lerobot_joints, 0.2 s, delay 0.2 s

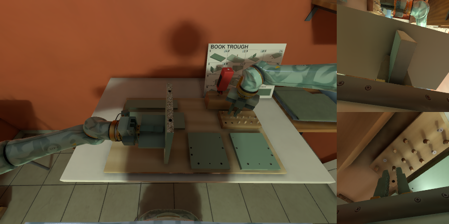R joints 106 44 -122 85 -102 75 -133, 535 -303 90, 0 1 -100, -51 -86 -1, 17. L joints 51 54 -75 116 -31 33 152, 375 31 183, 1 -100 -5, -9 -5 99, 15. Torso joints 322. Base. Head 0 50. Camera 150 0 554, 64 0 -77, 0 -100 0
{"right_j1.pos": 105.7, "right_j2.pos": 44.1, "right_j3.pos": -122.2, "right_j4.pos": 85.4, "right_j5.pos": -102.1, "right_j6.pos": 75.1, "right_j7.pos": -132.9, "right_grip.pos": 15, "left_j1.pos": 51.4, "left_j2.pos": 53.5, "left_j3.pos": -75.5, "left_j4.pos": 116.0, "left_j5.pos": -31.0, "left_j6.pos": 32.6, "left_j7.pos": 151.7, "left_grip.pos": 13, "t1.pos": 322.3, "forward.pos": 0.0, "left.pos": 0.0, "turn_left.pos": 0.0, "pan.pos": 0.1, "tilt.pos": 50.0}

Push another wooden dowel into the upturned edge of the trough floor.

{"right_j1.pos": 105.6, "right_j2.pos": 44.1, "right_j3.pos": -122.2, "right_j4.pos": 85.2, "right_j5.pos": -102.1, "right_j6.pos": 75.1, "right_j7.pos": -133.0, "right_grip.pos": 15, "left_j1.pos": 42.2, "left_j2.pos": 51.7, "left_j3.pos": -71.2, "left_j4.pos": 114.5, "left_j5.pos": -25.5, "left_j6.pos": 29.9, "left_j7.pos": 147.1, "left_grip.pos": 0, "t1.pos": 322.4, "forward.pos": 0.1, "left.pos": -0.1, "turn_left.pos": 0.0, "pan.pos": 0.1, "tilt.pos": 50.0}
